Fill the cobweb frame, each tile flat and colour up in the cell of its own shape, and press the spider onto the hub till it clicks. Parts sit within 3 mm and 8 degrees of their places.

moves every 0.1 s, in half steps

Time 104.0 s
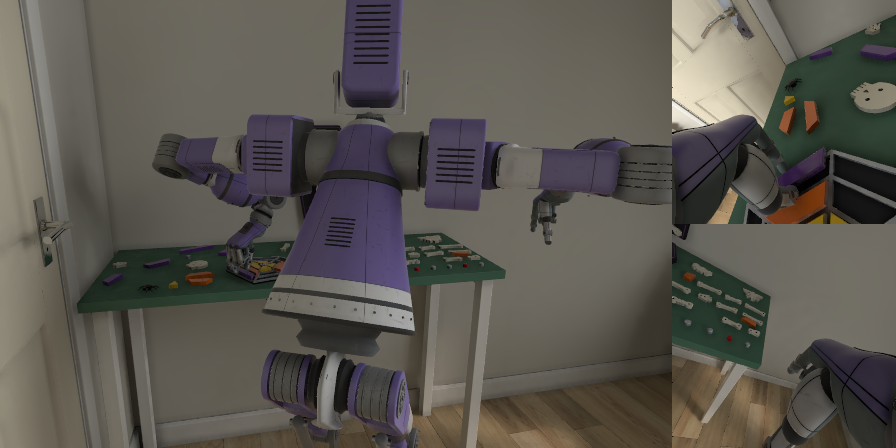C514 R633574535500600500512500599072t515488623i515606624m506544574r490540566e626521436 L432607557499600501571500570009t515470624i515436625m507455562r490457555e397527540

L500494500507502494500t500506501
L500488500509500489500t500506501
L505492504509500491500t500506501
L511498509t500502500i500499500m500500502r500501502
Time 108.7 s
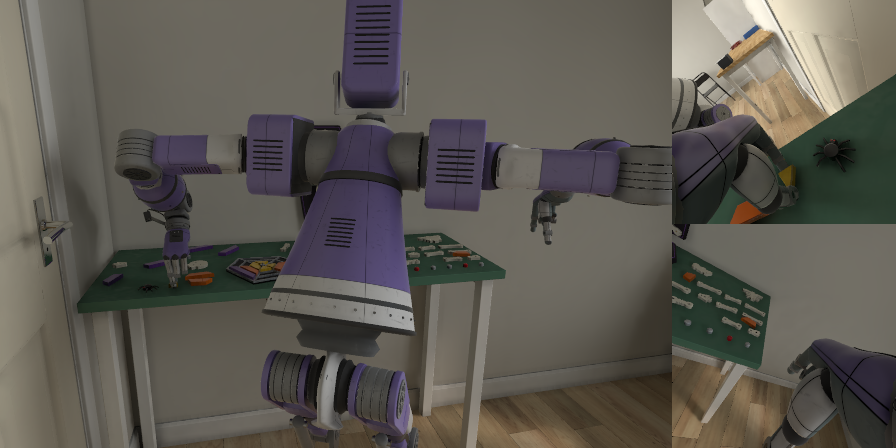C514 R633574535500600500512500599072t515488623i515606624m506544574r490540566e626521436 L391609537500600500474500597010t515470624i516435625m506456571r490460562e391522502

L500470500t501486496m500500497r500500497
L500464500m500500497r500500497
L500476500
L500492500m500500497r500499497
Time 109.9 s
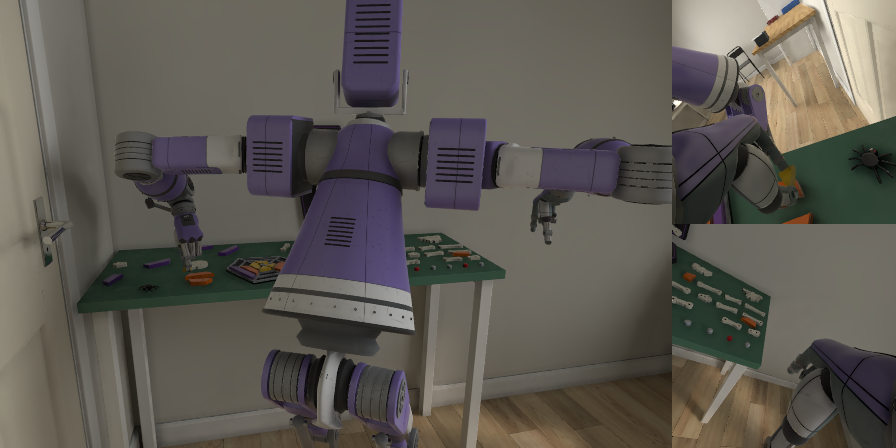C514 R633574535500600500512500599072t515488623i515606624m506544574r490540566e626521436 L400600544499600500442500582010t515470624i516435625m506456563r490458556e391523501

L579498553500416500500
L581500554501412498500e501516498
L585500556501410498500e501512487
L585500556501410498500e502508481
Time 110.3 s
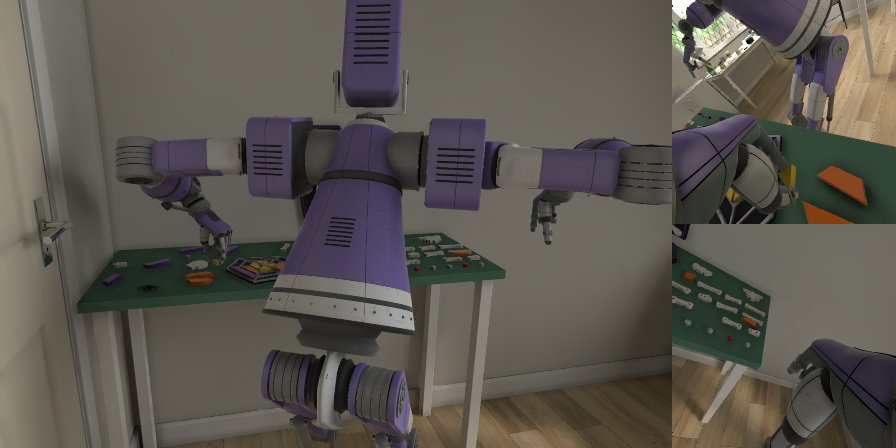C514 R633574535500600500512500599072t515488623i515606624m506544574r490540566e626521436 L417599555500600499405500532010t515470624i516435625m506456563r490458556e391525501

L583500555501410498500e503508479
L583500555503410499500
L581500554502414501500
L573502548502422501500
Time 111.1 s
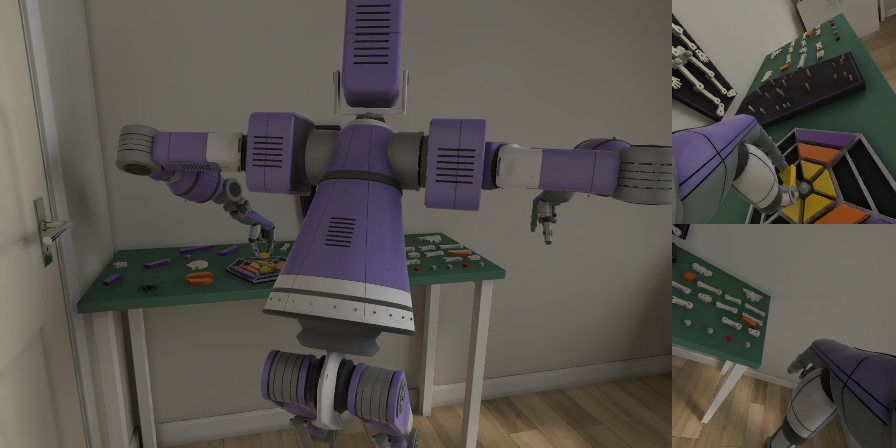C514 R633574535500600500512500599072t515488623i515606624m506544574r490540566e626521436 L446601575500600499427499431010t515470624i516435625m506456563r490458556e391520505

L537510521503466499500
L522510514503478499500
L510508507501490498500
L504504502501496498500
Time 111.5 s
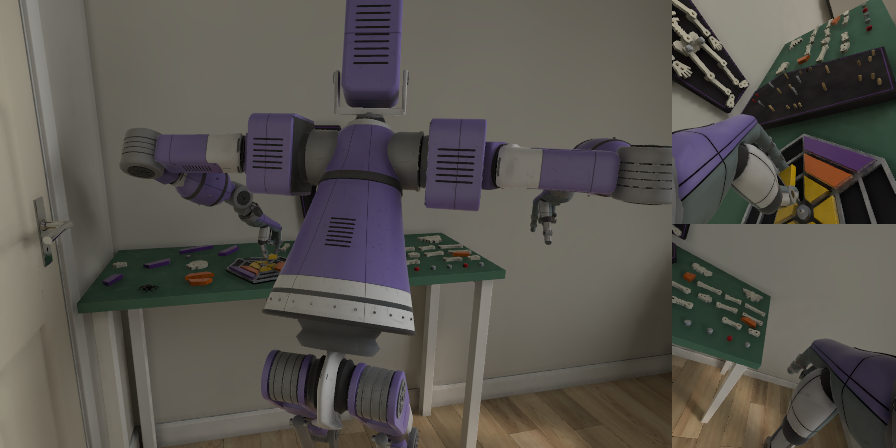C514 R633574535500600500512500599072t515488623i515606624m506544574r490540566e626521436 L450603578501600499438500422010t515470624i516435625m506456563r490458556e390522509

hold
hold
L497510501501500503500
L496518500
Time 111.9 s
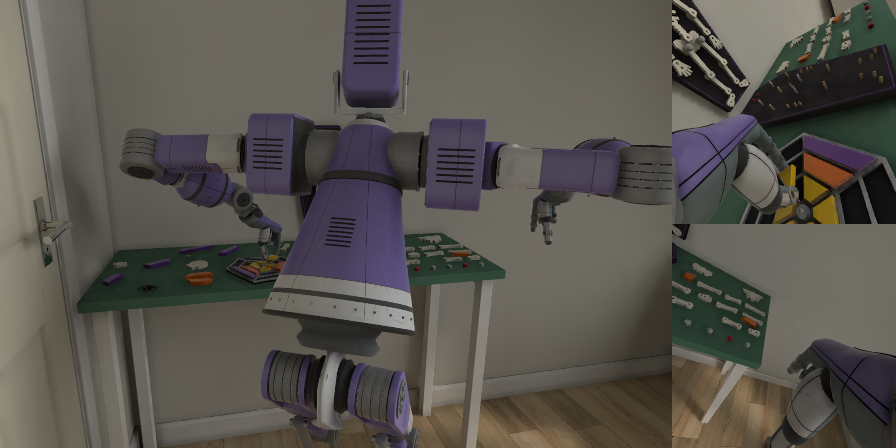C514 R633574535500600500512500599072t515488623i515606624m506544574r490540566e626521436 L450605578500600500438500422010t515470624i516435625m506456563r490458556e390522510

L498520499
L500518500t500490497i501511497m500499500r500499499
L502512501t500497499i500504499m500499500r500499500
L501502503497500503500t500501500i500499500m500501500r500501500
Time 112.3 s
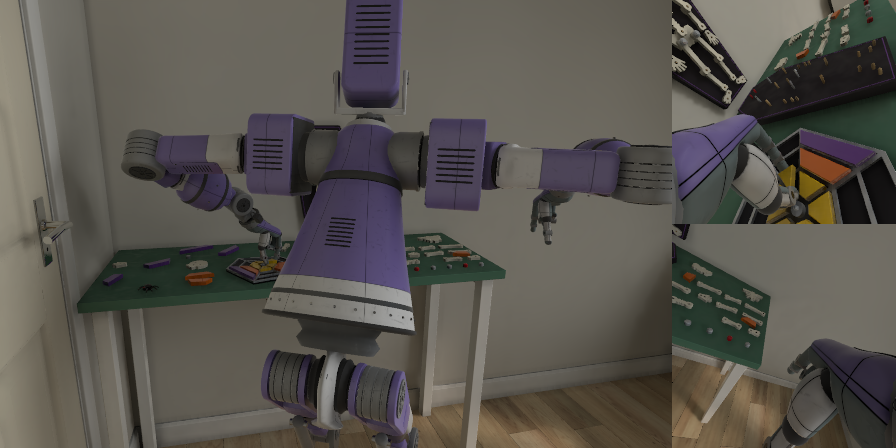C514 R633574535500600500512500599072t515488623i515606624m506544574r490540566e626521436 L450608578500600500438500422011t515471624i515435625m506455563r490457556e391523511

L501492503486500511500t500501500m500501500r500501501
L503486503478500519500t500502500i500498500
L500486496479500517500
L494492489487500509500
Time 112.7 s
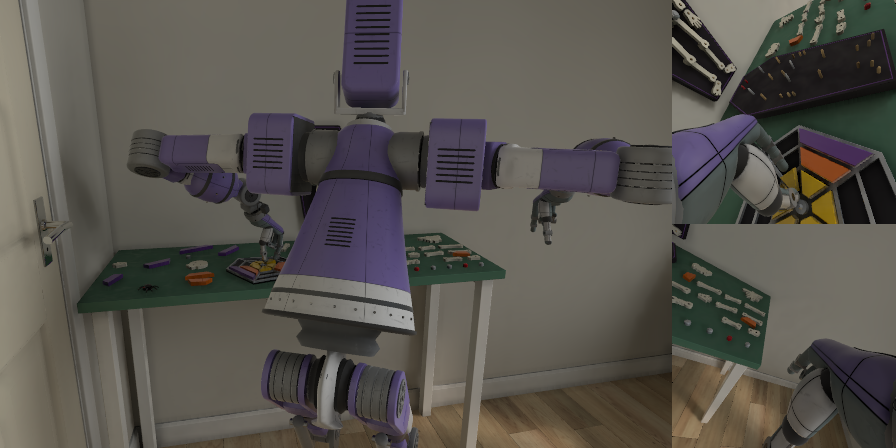C514 R633574535500600500512500599072t515488623i515606624m506544574r490540566e626521436 L450605578490599488439485423014t515473624i515432625m506456563r490458557e391523517

L491498485494500504500t500501500m500500503r500501502
L492498490m500500506r500501505
L493492497t500501500m500500506r500501505
L495486502r500501506
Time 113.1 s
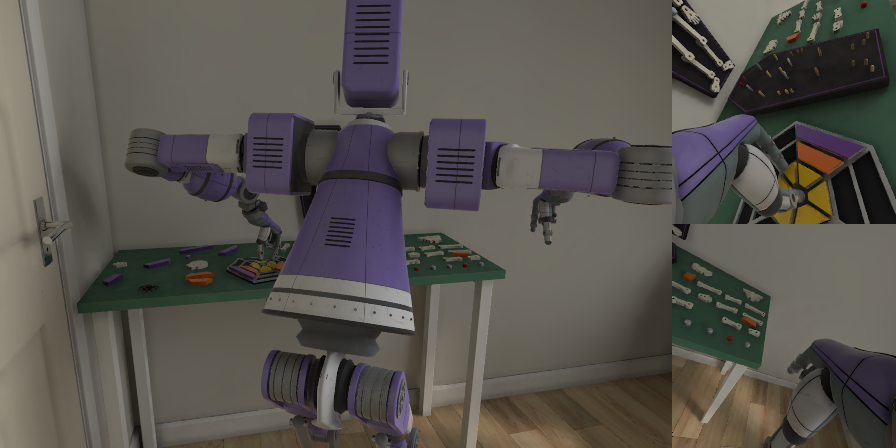C514 R633574535500600500512500599072t515488623i515606624m506544574r490540566e626521436 L448604575488598486439481423015t515474624i515432625m506456569r490459562e391522515

L489478510m500500502
L482476516m500500502r500500503
L484484510m500500502
L494494504m500500502
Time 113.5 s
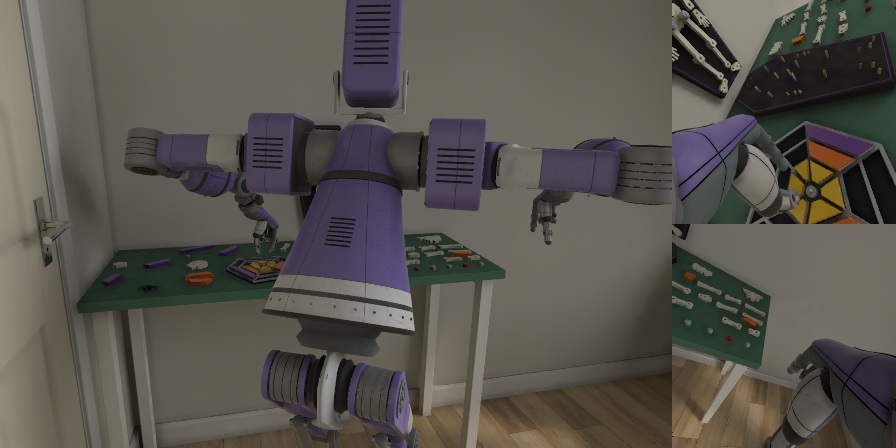C514 R633574535500600500512500599072t515488623i515606624m506544574r490540566e626521436 L445600577488598486439481423015t515474624i515432625m506457571r490460566e391521513

Lm500500502
Lm500500502
L498500499t500501500m500500502
L492498494500496500500m500500502
L479498484503488499500
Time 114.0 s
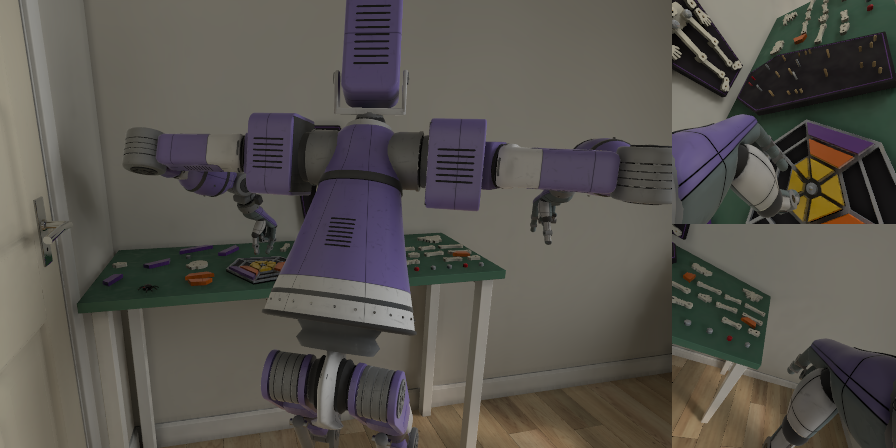C514 R633574535500600500512500599072t515488623i515606624m506544574r490540566e626521436 L444600577489598486441482422015t515474624i515432625m506457574r490460566e391521512

L450498460505474498500e501492415
L423498437507460494500e511488369
L404498421510448493500e528482341
L397500416511444496500e546480345
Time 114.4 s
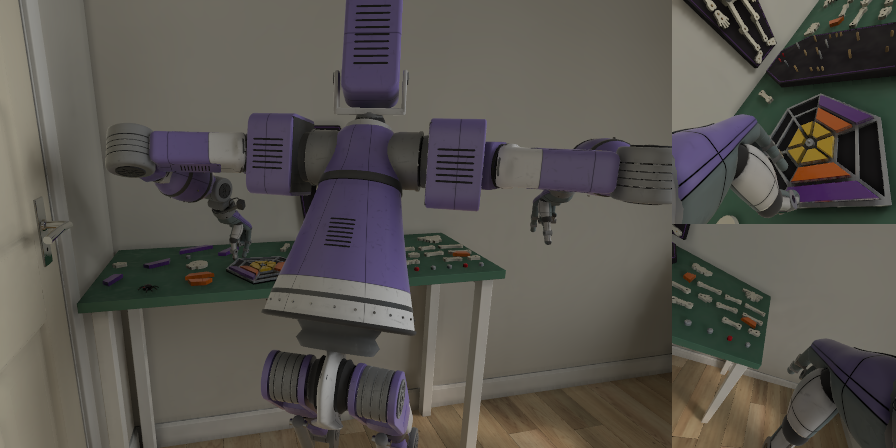C514 R633574534500600500512500599072t515488623i515606624m506544574r490540566e626521436 L427599563496599489468489406015t515475624i515432625m506457574r490460566e393518487

L396502415512442497500e557462365
L397504416512444499500e558446401
L411508429511454500500e543440443
L430510446508464501500e524438487
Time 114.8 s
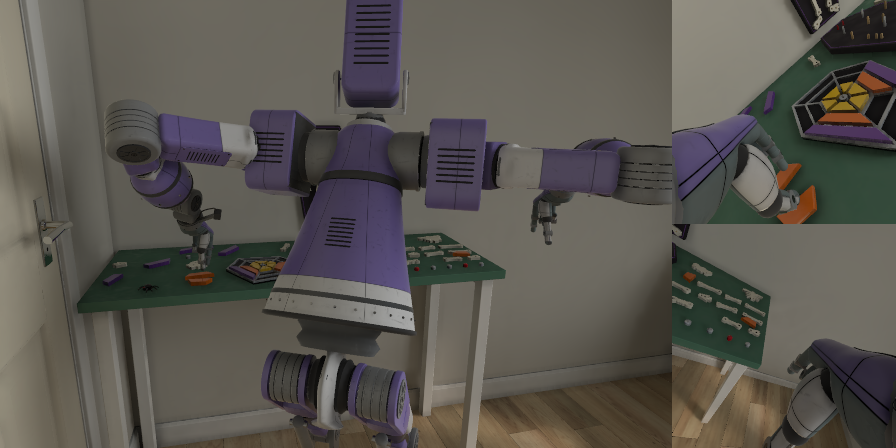C514 R633574534500600500512500599072t515488623i515606624m506544574r490540566e626521436 L407601547500600498505498400015t515475624i515432625m506457574r490460566e405508466

L452510461506474501500e510448507
L473510477503484499500e503474508
L488508488e499494502
Le500502500
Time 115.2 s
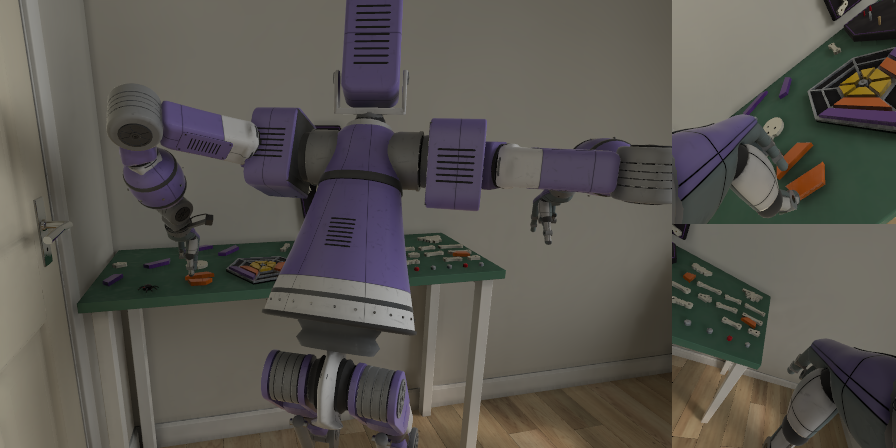C514 R633574535500600500512500599072t515488623i515606624m506544574r490540566e626521436 L402602542500600499515499401015t515475624i515432625m506457574r490460566e406501467

hold
hold
L500500500500498500500
L500500500
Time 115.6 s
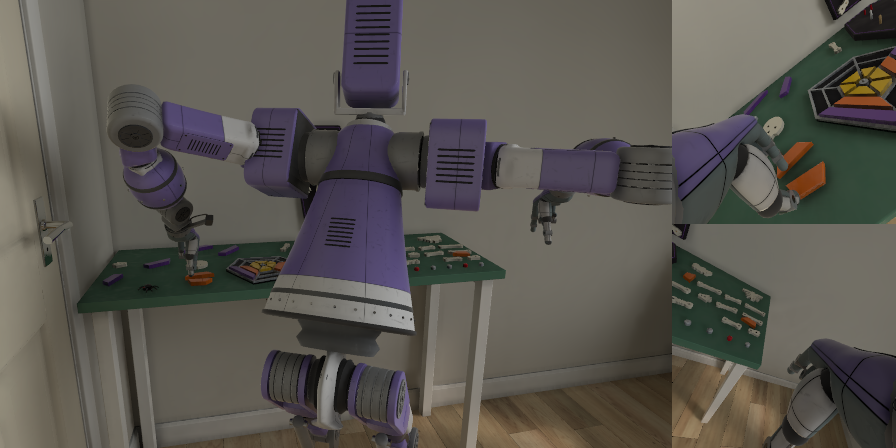C514 R633574535500600500512500599072t515488623i515606624m506544574r490540566e626521436 L402602542500600499515499401015t515475624i515432625m506457574r490460566e406501466

hold
L504504502e497502501
L514510502502500501500e496514498
L521518503
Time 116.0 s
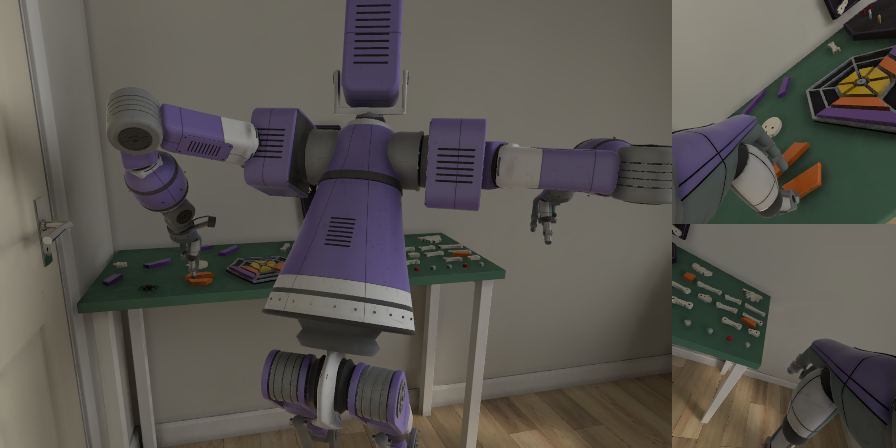C514 R633574535500600500512500599072t515488623i515606624m506544574r490540566e626521436 L404604543500600500515500401015t515475624i515432625m506457574r490460566e406503466

L516524503
L510528502
L504524500
L503518499t500496500i500505500
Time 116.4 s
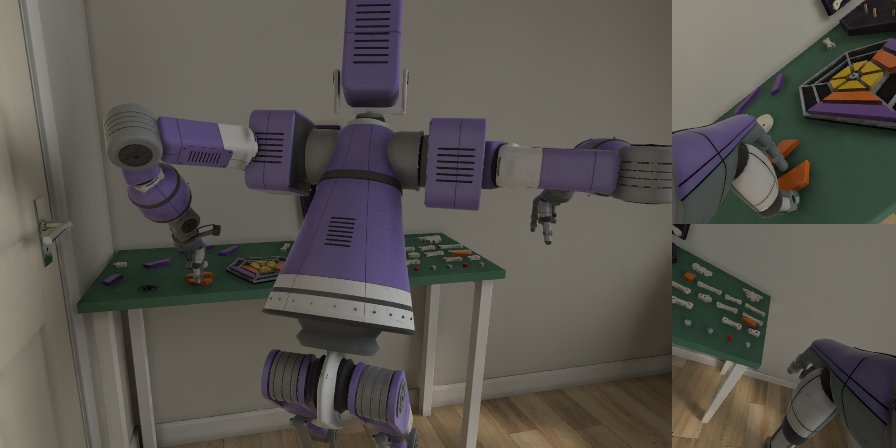C514 R633574535500600500512500599072t515488623i515606624m506544574r490540566e626521436 L406609543500600500515500401015t515475624i515432625m506457574r490460566e405510464

L500510500
Lt500496500i500506500
Lt500497500i500506500
Li501505499
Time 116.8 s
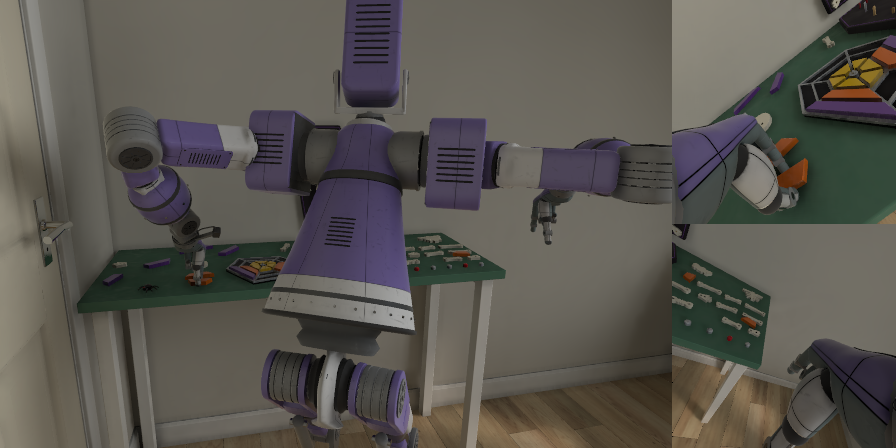C514 R633574535500600500512500599072t515488623i515606624m506544574r490540566e626521436 L406610543500600500515500401010t515472624i515437626m506457574r490460566e405511464

Lt501492498i502509497m500500498r500500498
L500498500t501486496i502514495m500500497r500500497
L500490500t502486496i502512496m500500497r500500497
L500478500t502485496i502514496m500500497r500500497
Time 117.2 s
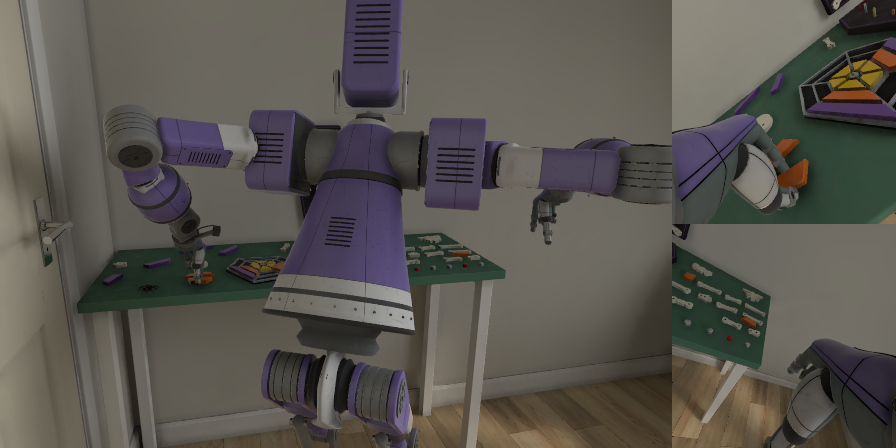C514 R633574535500600500512500599072t515488623i515606624m506544574r490540566e626521436 L406608543500600500515500401009t515471624i516438625m506457571r490459563e405510464

L500466500m500500497r500500497
L500466500m500500497r500500497e505454509
Le502472510
L500496500i502514495m500500497r500499497
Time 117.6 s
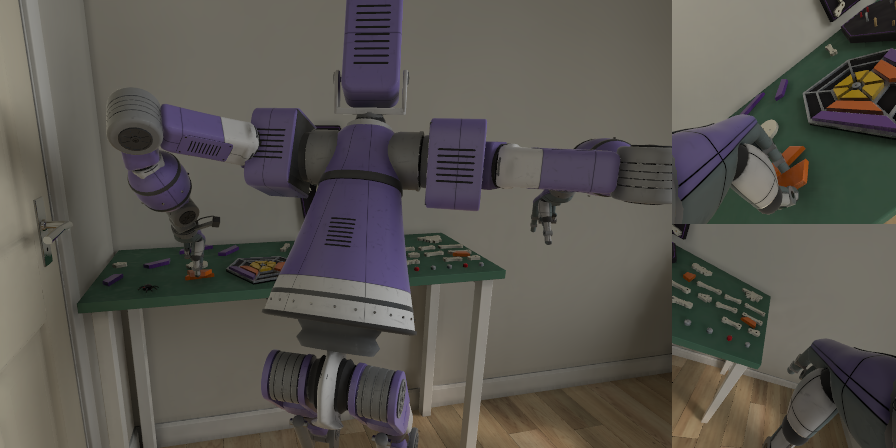C514 R633574535500600500512500599072t515488623i515606624m506544574r490540566e626521436 L406603543500600500515500401009t515471624i516438626m507457568r490459559e406503466

hold
Lm500500497r500499498
L502494501500502500500
L505484502500510500500m500499498r500499499
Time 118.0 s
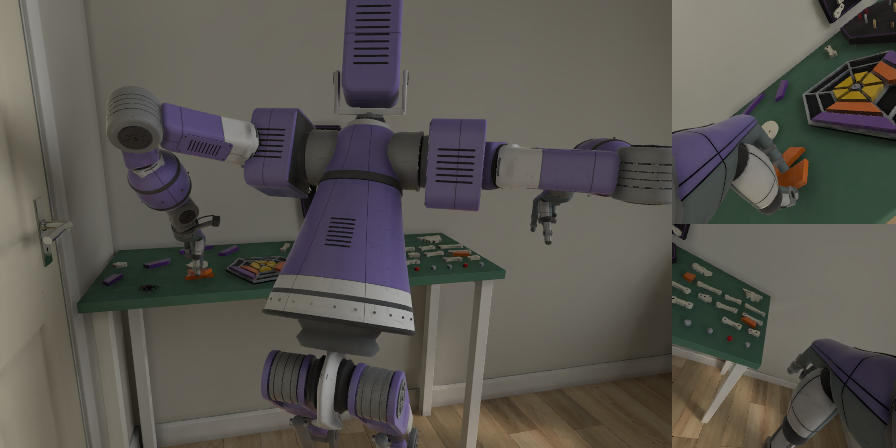C514 R633574535500600500512500599072t515488623i515606624m506544574r490540566e626521436 L406602543500600500514500401009t515471624i516438625m507456564r490458557e406502466

L514480504500526500500
L527484508500548500500
L538490513500566500500
L544496515500578500500
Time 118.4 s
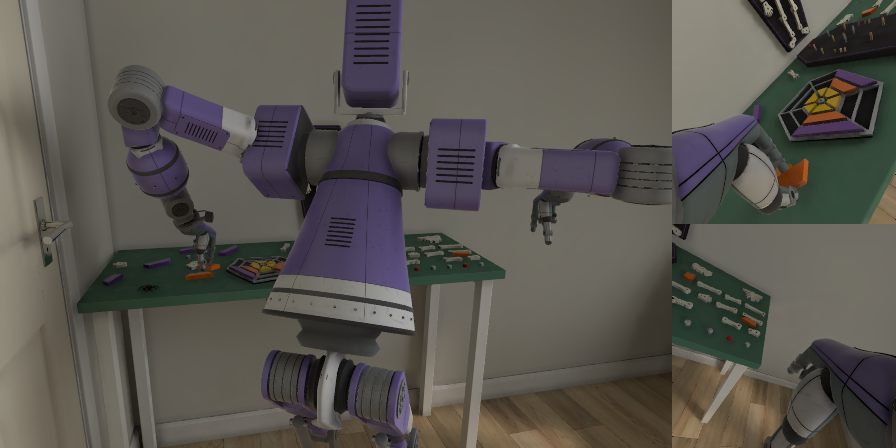C514 R633574535500600500512500599072t515488623i515606624m506544574r490540566e626521436 L412599545500600500476500403009t515471624i516438625m507455563r490457556e404492477

L548500515500584500500
L549502513500586500500
L551500514501586498500
L548500515499586497500
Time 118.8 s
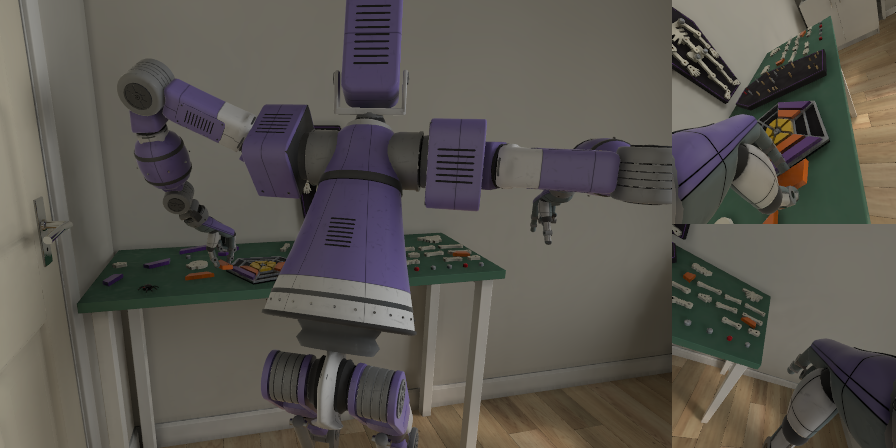C514 R633574535500600500512500599072t515488623i515606624m506544574r490540566e626521436 L423599548500600501423501436009t515471624i516438625m507455563r490457556e400486499

L547500517498584499500e497498593
L550500516500586500500
L548500515500584500500
L548500515500584500500
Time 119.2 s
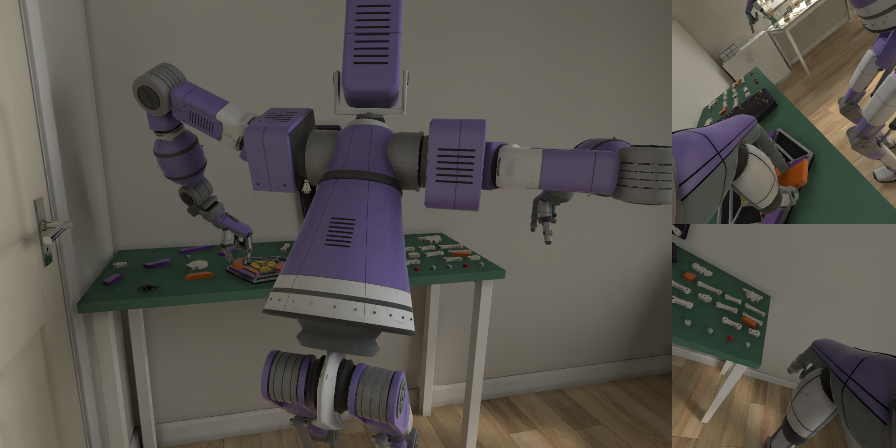C514 R633574535500600500512500599072t515488623i515606624m506544574r490540566e626521436 L433599551500600500400500495009t515471624i516438625m507455563r490457556e400486519

L550500516500586500500
L548500515500584500500
L548500515500584500500
L549502518501586498500e500548557
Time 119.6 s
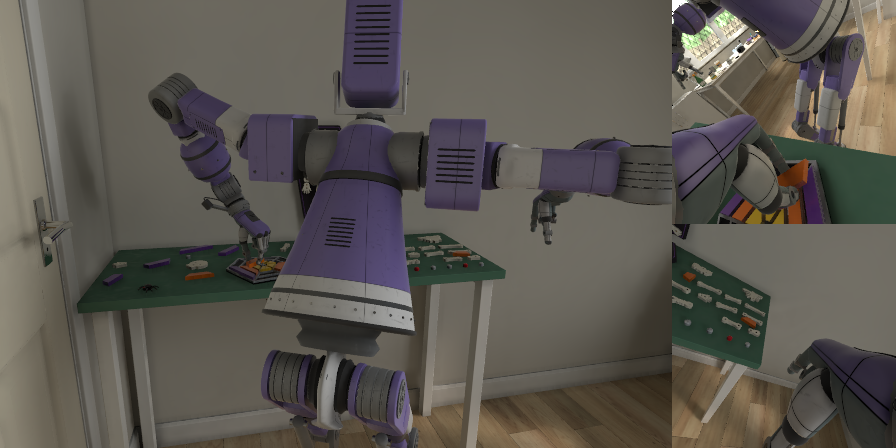C514 R633574535500600500512500599072t515488623i515606624m506544574r490540566e626521436 L443600554500600499417500555009t515471624i516438625m507455563r490457556e402491535

L547508517501580498500e495566550
L539514515500568500500
L529514513502550501500
L516512507503528499500
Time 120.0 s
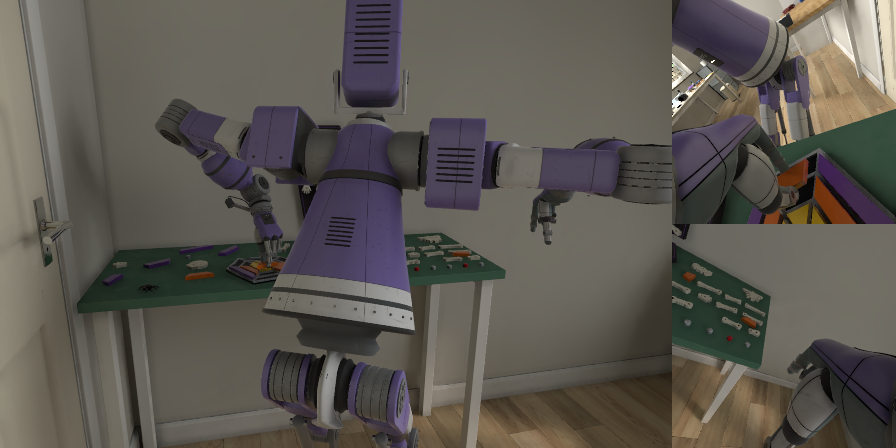C514 R633574535500600500512500599072t515488623i515606624m506544574r490540566e626521436 L450602557500600499447501585009t515471624i516438625m507455563r490457556e401506543

L507508503503512499500
hold
hold
L502500501500500500500
